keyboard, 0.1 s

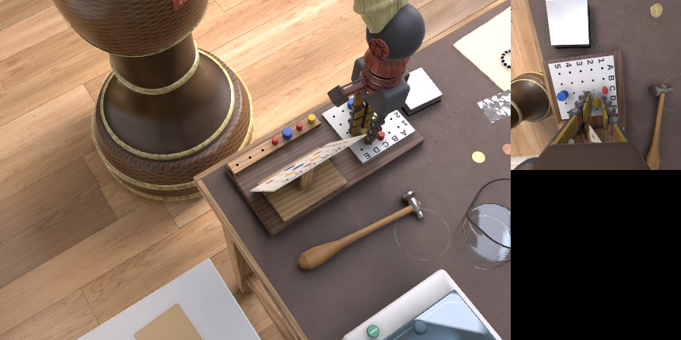R 176 914 532, -1 100 0, 47 0 -88, 19. Camera 970, -3 90 44, 100 3 0

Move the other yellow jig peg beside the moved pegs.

> r5 z9
